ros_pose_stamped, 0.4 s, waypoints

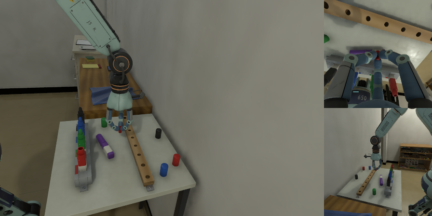R 478 -14 114, 2 0 -100, -24 -97 0, 6, tips 0 -11 145, 9 5 146, -11 6 145. Base. Camera 375 -611 519, 36 81 -46, 93 -35 11
pose: {position: {x: 0.4782, y: -0.0138, z: 0.1142}, orientation: {x: 0.992, y: -0.122, z: 0.009, w: 0.001}}
gripper: {position: 0.0059}
thumb: {thumb_x: 0.0000, thumb_y: -0.0109, thumb_z: 0.1454}
index: {index_x: 0.0086, index_y: 0.0049, index_z: 0.1457}
middle: {middle_x: -0.0106, middle_y: 0.0057, middle_z: 0.1455}
base: {forward: 0.0000, left: 0.0000, turn_left: 0.000}

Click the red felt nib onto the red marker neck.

pose: {position: {x: 0.3775, y: -0.0882, z: 0.1597}, orientation: {x: 0.992, y: -0.123, z: 0.003, w: -0.001}}
gripper: {position: 0.0000}
thumb: {thumb_x: 0.0000, thumb_y: 0.0004, thumb_z: 0.1392}
index: {index_x: -0.0063, index_y: -0.0031, index_z: 0.1367}
middle: {middle_x: 0.0034, middle_y: -0.0025, middle_z: 0.1365}
